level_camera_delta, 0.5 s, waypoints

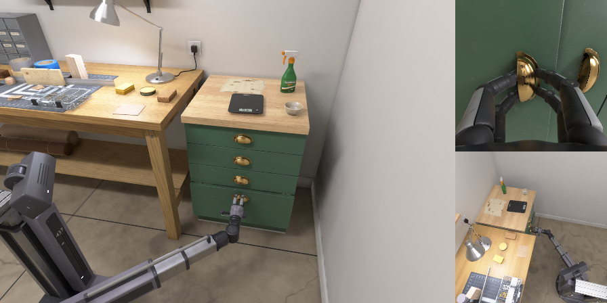R 68 1083 1051, 19 0 98, 0 -100 0, 16, tips 19 -20 147, 18 12 147, -18 14 147, -18 -15 146. Camera 1273, 0 58 81, 100 0 0

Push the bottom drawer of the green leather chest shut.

R503501514499500500484t500527487i500462476m500463478r500537479
